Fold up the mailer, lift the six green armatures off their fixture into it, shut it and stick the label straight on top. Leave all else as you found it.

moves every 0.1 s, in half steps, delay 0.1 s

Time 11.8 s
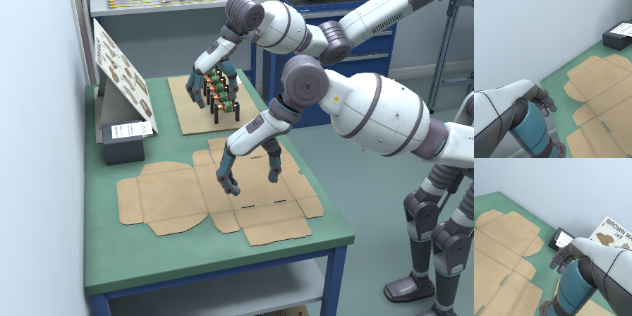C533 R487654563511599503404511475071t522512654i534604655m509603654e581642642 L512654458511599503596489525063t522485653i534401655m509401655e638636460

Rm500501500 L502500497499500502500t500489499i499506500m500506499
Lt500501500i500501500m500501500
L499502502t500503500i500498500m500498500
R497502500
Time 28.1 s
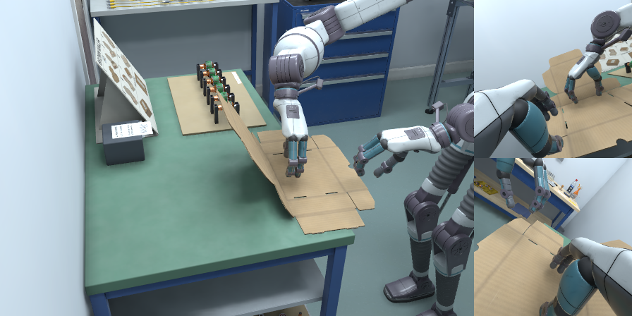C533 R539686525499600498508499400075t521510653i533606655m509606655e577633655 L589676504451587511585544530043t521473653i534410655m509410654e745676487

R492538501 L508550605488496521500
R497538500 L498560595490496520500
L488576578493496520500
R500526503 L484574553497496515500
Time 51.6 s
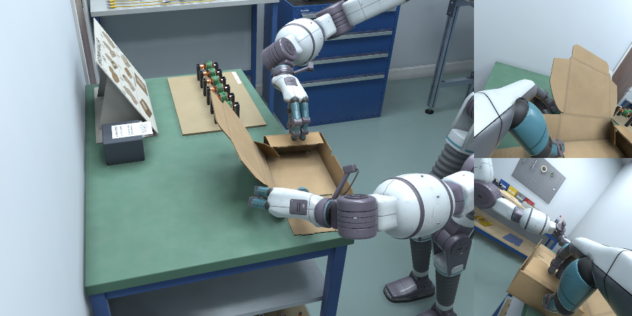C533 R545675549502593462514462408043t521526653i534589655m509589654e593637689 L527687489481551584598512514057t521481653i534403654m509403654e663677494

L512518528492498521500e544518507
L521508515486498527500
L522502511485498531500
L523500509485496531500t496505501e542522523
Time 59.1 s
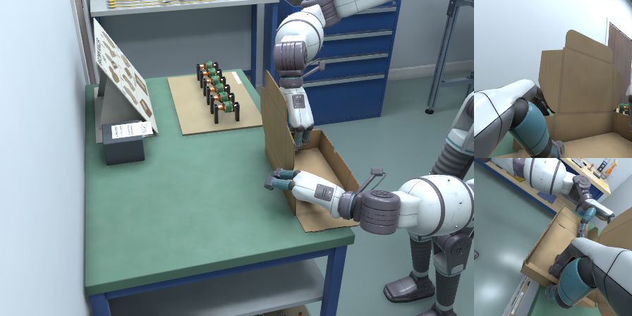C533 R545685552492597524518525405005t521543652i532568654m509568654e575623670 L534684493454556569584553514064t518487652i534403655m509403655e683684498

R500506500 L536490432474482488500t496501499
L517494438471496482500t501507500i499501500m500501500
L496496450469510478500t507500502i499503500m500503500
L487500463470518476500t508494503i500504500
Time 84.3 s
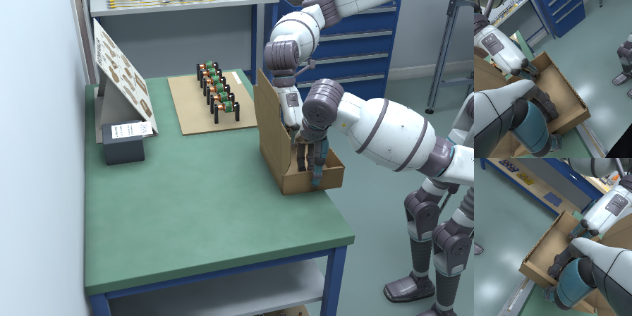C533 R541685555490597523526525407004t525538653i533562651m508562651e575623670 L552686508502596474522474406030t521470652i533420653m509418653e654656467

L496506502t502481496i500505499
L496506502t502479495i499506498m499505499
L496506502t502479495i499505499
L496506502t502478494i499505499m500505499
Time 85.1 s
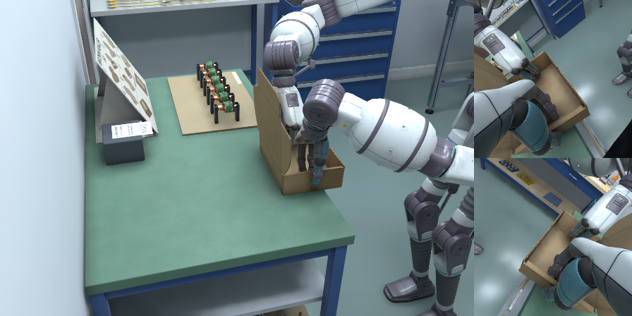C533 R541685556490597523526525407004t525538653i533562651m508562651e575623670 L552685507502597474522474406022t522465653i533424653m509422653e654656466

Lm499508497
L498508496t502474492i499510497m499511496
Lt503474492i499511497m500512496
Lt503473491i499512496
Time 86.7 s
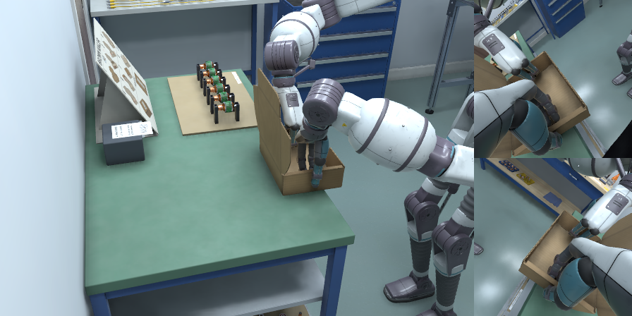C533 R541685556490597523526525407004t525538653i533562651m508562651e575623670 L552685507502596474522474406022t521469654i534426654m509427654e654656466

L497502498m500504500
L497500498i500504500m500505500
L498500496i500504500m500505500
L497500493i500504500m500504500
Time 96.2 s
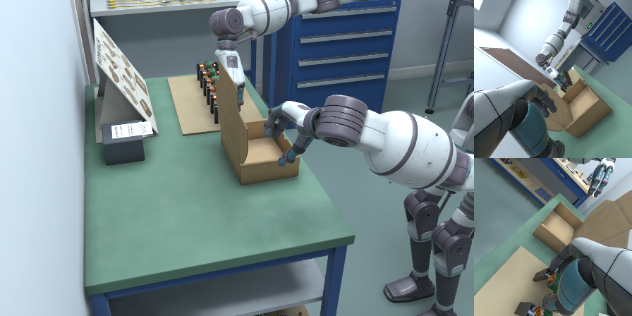C533 R496677599483598512522516404044t521527653i534591655m509593655e579615689 L527652492458587525525537411062t521483653i534401654m509401654e653656468

Rt500508500i500491500
Rt500503500i499500500
Rt500503500m501500500
Rt500503500m501500500
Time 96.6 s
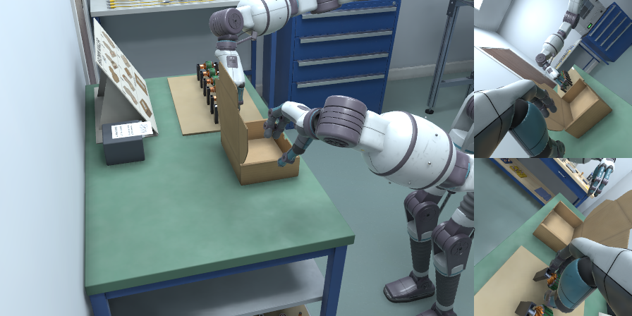C533 R496677599483598512522516404037t521533653i534587655m509594654e580615689 L527652492458587525525537411062t521483653i534401654m509401654e653656468

Ri500501500m500499500
Rt500501500i500497500
Rt501509497i500492498m499493498
Rt502521493i499487497m499488497
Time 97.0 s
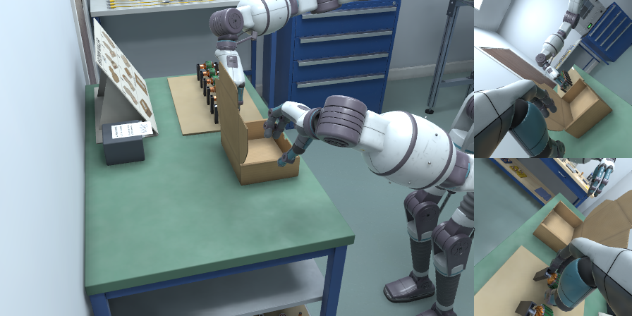C533 R496677599483598512522516404034t522536653i533587655m509594655e580615689 L527652492458587525525537411062t521483653i534401654m509401654e653656468

Rt503528490i498485496m499485496
Rt502519493i499489497m500489497
R500498500t501517495i499490498m500489497
R500488500t502520493i499488497m500487496
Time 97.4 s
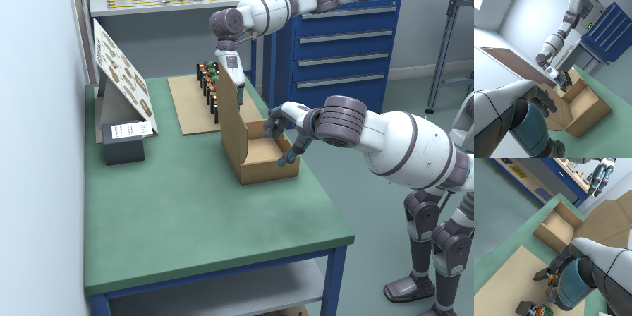C533 R496677599483598512522516404027t522541651i534584654m509592654e580615689 L527652492458587525525537411062t521483653i534401654m509401654e653656468

R502474501
R500450503496500502500t502523492i498487497m500486496
R502434501494500505500t502524491i498486496m500485496e504474522
R503428502487498511500t502527490i498485496m500484496e510476534
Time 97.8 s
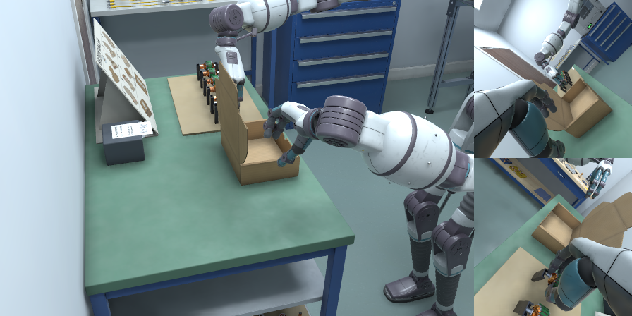C533 R496671600482598511522515404026t522540652i534583654m509591654e580612691 L527652492458587525525538411062t521483653i534401654m509401654e653656468

R506432502483498513500
R504460505487498508500m499484495
hold
R498498499499500502500
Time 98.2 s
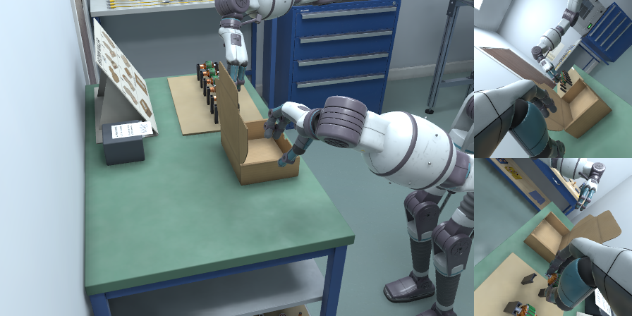C533 R496659600475597503522508403026t522540652i534583654m509590654e582610697 L527652492458587525524538411062t521483653i534401654m509401654e653656468

L498502499
R500498500
R521496488500502497500
R560498464499504494500
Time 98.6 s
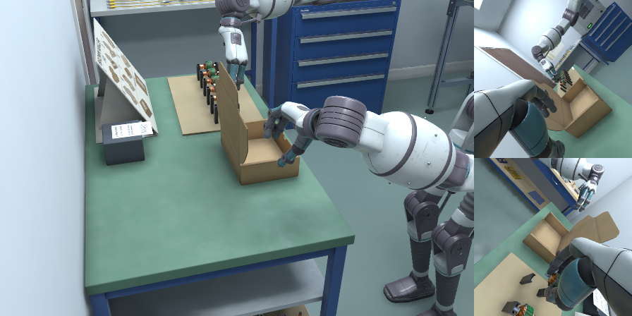C533 R496659600474597503522508403026t522540652i534582654m508590654e582610697 L527652492458587525525537411062t521483653i534401654m509401654e653656468

R589502441500506493500
R597502427503508492500
R587502417503506492500e492506484
R575502406504504495500e481506464
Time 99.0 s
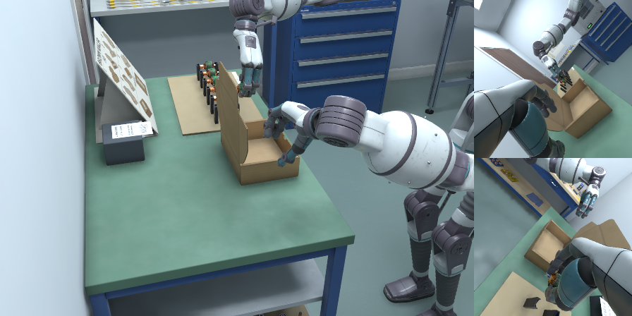C533 R513660588479598505517509402026t522540652i534582654m508590654e583612697 L527652492458587525525537411062t521483653i534401654m509401654e653656468

R558510399504502498500e473512446
R542522390506502499500e468520428
R528542397506500499500e471526420
R517560408504500501500e478532425
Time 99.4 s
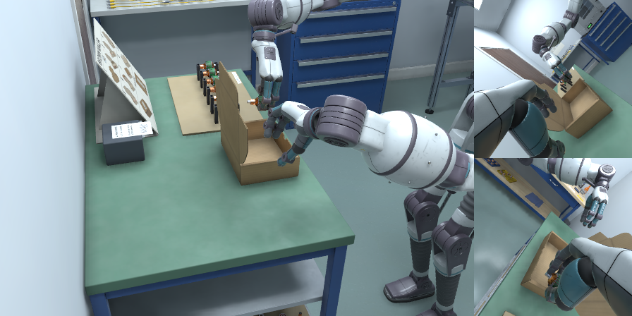C533 R524663568481598509516512402026t522540652i534582654m508590654e577615684 L527653492458587525525537411062t521483653i534401654m509401654e653656468

R507576439e493534445
R499594470
R492584497
R495566506
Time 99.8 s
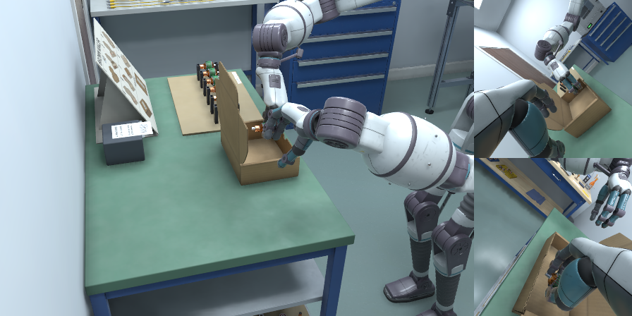C533 R525679557481598511516514402026t522540652i534582654m508590654e577622675 L527652491458587525525538411062t521483653i534401654m509401654e653656468

R497542508t501514496i499493499m500492498
Rt500501500i500499500m500499500
Rt500499500i500501500m500501500
hold
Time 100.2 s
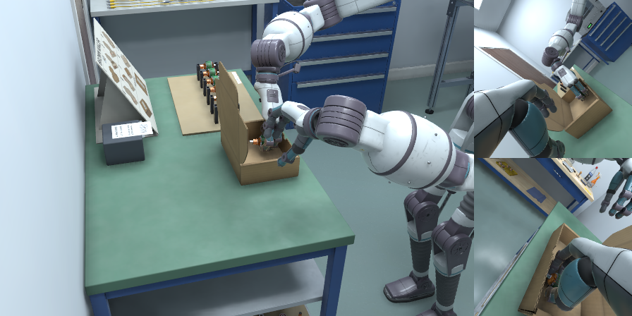C533 R524686558481598510516514402029t522538653i534583654m508591655e578625676 L527652492458587525525537411062t521483653i534401654m509401654e653656468

Rt500500499i500501500m500501500
R500502503i500501500m500501500
Rt500499500i500502500m500501500
hold
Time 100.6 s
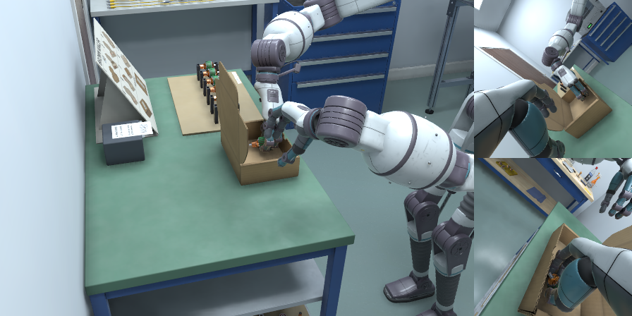C533 R524686558481598510516514402031t522538652i534585654m508593654e578625676 L527652492458587525525537411062t521483653i534401654m509401654e653656468

R501490498m500501500
R506470495m500500499
R511452495t500499500
R510442500t500497500m500499500
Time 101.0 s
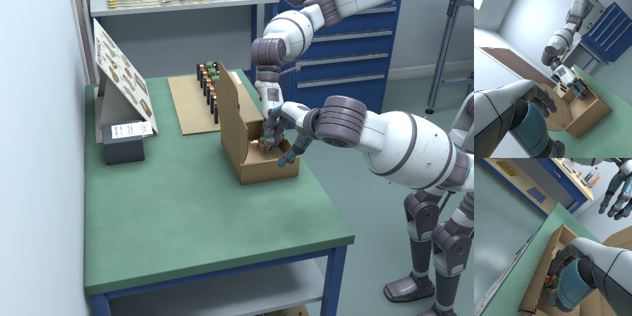C533 R525683557480598510516514402033t522537652i534586654m508593654e578623676 L527652492458587525525537411062t521483653i534401654m509401654e653656468

R509436509t500492501i500502500m500501501
R507428517t499492501i499503500m501500501
R495432538497500498500t499493501i499503500e499464539
R474444567488500496500m500499500
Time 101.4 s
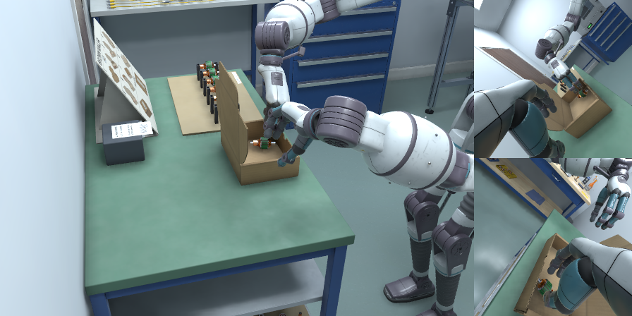C533 R527669559480597510516513402042t522529653i534589654m509593655e577617681 L527652492458587525525538411062t521483653i534401654m509401654e653656468

R456458592484500496500t500497500i500501500m500499500
R448466603484500496500i500501500m500498500
R445474601485500497500
R441486598490500500500
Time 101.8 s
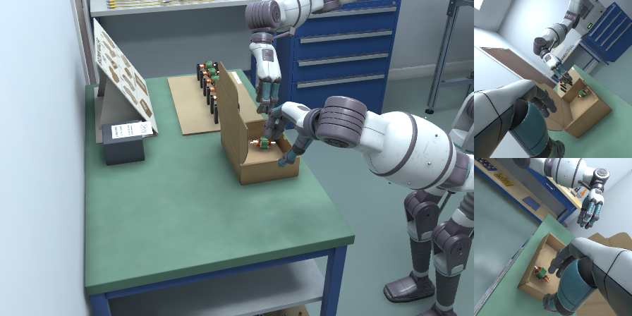C533 R519661576482598500516503401045t521526653i533590654m509592655e583614695 L527652492458587525525538411062t521483653i534401654m509401654e653656468

R441494596493498503500
R439498594495498506500e519484538
R438498593497496510500
R437498595499496514500
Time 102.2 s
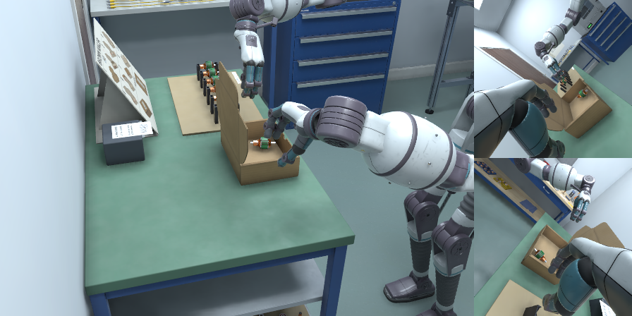C533 R507659595480598494518498402045t521525653i533590654m509591655e587612703 L527652492458587525525538411062t521483653i534401654m509401654e653656468

R439502594498494516500
R436502592499494519500
R449502571501496516500
R473500537503498510500
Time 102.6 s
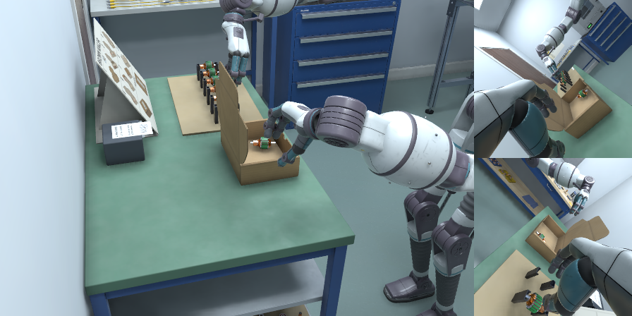C533 R494659614469595492522499402045t521525653i533590654m509591655e591611708 L527652492458587525525537411062t521483653i534401654m509401654e653656468

hold
hold
hold
hold
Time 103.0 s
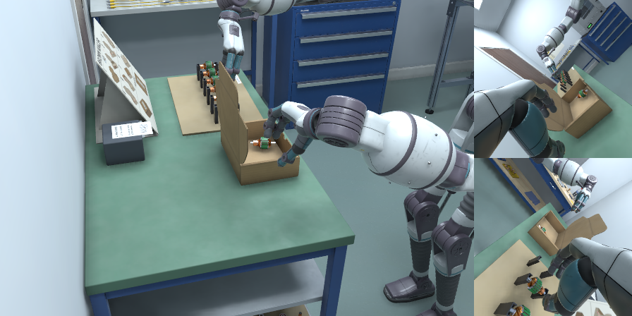C533 R492659616467594493522500403045t521525653i533590654m509591655e591611708 L527652492458587525525537411062t521483653i534401654m509401654e653656468

hold
R497500500
R497498500
hold
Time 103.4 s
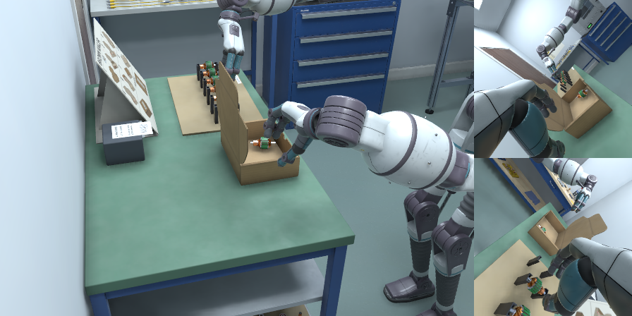C533 R491659616467594493522501403045t521525653i533590654m509591655e591611708 L527652492458587525525537411062t521483653i534401654m509401654e653656468

hold
hold
R497526498510500490500e482496480
R496554495520500482500e467498457
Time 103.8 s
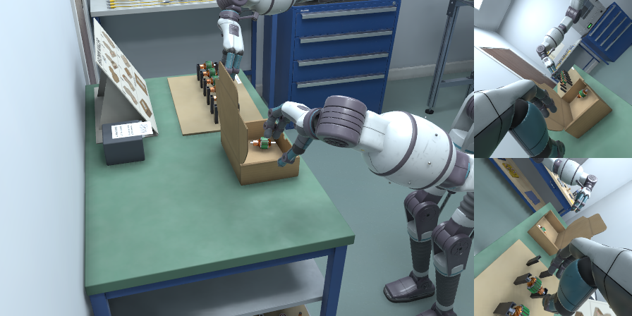C533 R491659616467594493522501403045t521525653i533590654m509591655e590611707 L527652492458587525525537411062t521483653i534401654m509401654e653656468

R494572491526502477500e459502441
R495568494528504478500
R497556498519502484500
R500542500
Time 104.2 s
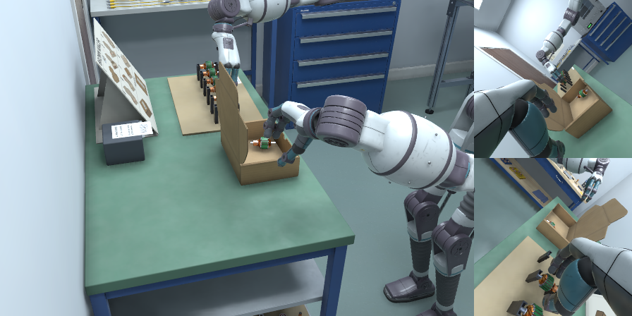C533 R491672616482598510522514403046t521525653i534592655m509591655e582612696 L527653492458587525525537411062t521483653i534401654m509401654e653656468

R501526506503500500500m500499500
hold
Ri500498500m500497499
Rt500501500i500499500m500498499
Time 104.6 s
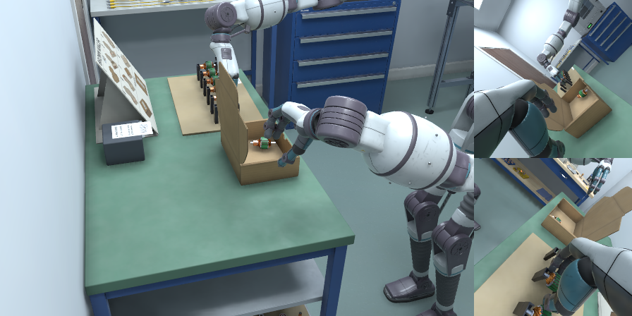C533 R491677616483598511523515404045t521527653i534592655m509593655e582613695 L527652492458587525525537411062t521483653i534401654m509401654e653656468

Rt500504500i500501500m500499499
Rt500507500i500501500m500499500
Rt500502500i500499500m500499500
Rt500504499i499495499m500495499
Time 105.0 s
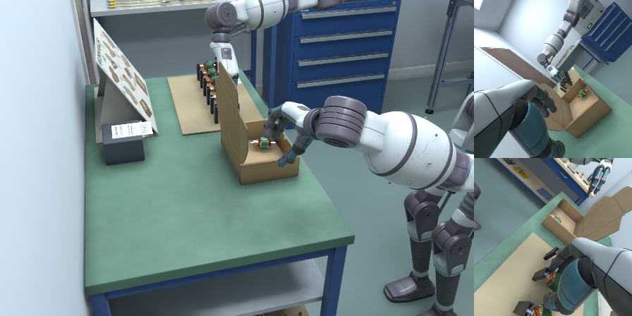C533 R491677616483598512523515404041t521532653i534592655m509593655e582613695 L527652492458587525525537411062t521483653i534401654m509401654e653656468

Rt501514496i499489498m500489497
Rt503526492i499484497m499484495
Rt503524492i499486497m499486496
Rt503526491i498484496m499484495
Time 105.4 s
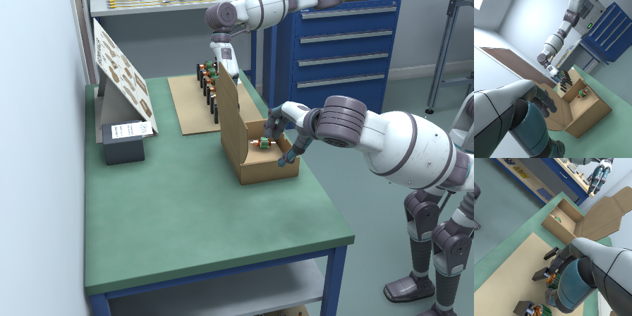C533 R491677616483598512523516404030t522538651i534586654m509589654e582613695 L527652492458587525525537411062t521483653i534401654m509401654e653656468

R499486502m500483495
R499472502m500482495
R499448502498502503500t503524492i498486497m500480494
R503436502494502505500t502525492
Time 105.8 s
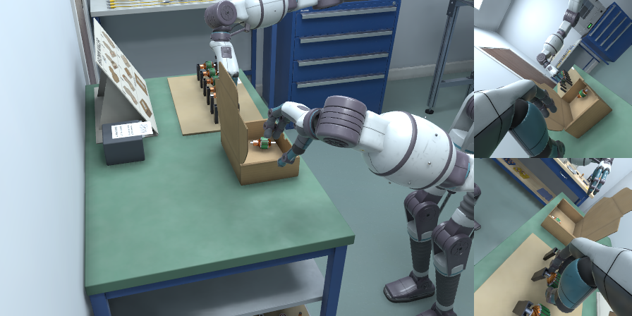C533 R491673616482598512523516404027t523539651i534584654m508589654e582611696 L527652492458587525525537411062t521483653i534401654m509401654e653656468

R505428504487500511500
R505432504483498513500e521482542
R503454502486498509500t501527490m500483494
hold
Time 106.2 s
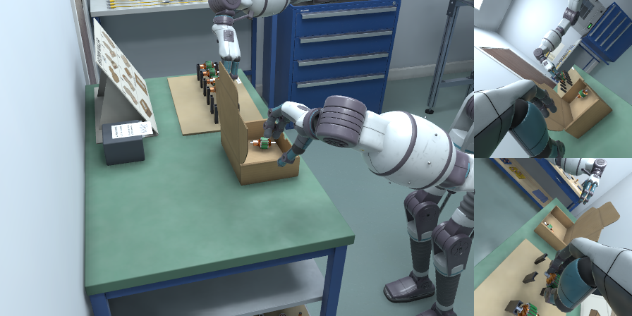C533 R491660616475597504522509403027t523538652i534583654m508587654e586608703 L527652492458587525525538411062t521483653i534401654m509401654e653656468

hold
hold
hold
R528498468498502499500
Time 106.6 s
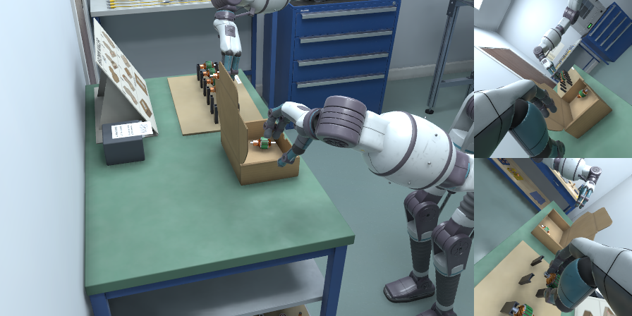C533 R491659616475597502522508403027t523538652i534583654m508587654e586608703 L527652492458587525525537411062t521483653i534401654m509401654e653656468

R557498438496504495500
R574500415496504495500
R570498413496504495500
R565498409495504494500e495510489
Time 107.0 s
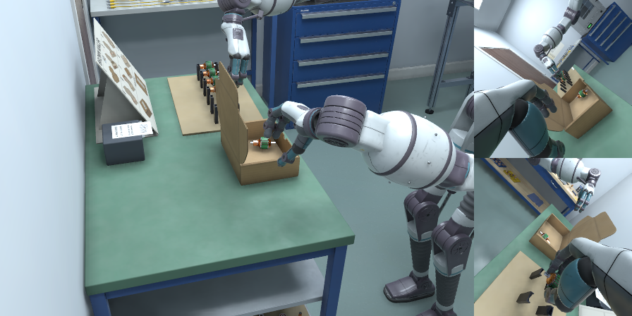C533 R502659604477597501520505402027t523538652i534583654m508587654e587611703 L527652492458587525525537411062t521483653i534401654m509401654e653656468

R563500410495504494500e493510483
R558500409496504495500t500527490e489512475
R556500405495502496500e485516467
R553502403495502496500e482518460
